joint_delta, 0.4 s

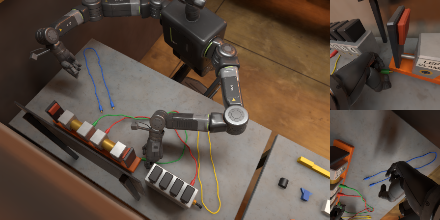R joints 100 39 -74 62 -72 101 -66, 588 -201 983, -11 87 -47, -2 -48 -88, 15, tips 18 26 106, 17 68 108, 6 43 74, -10 40 66, -21 39 60. L joints 105 50 -105 103 -130 77 -56, 606 277 863, 30 -20 -93, -57 -82 0, 15, tips 17 -26 106, 17 -68 108, 6 -43 74, -10 -40 66, -21 -39 59. Torso joints 198. Base. Camera 748 528 1943, -32 -30 -90, -72 69 2

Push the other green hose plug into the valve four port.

R500501500501500500500501t500500500i500500500m500500500r500500500l500500500 L483518494514473462494501t500500500i500500500m500500500r500500500l500500500 B500500500
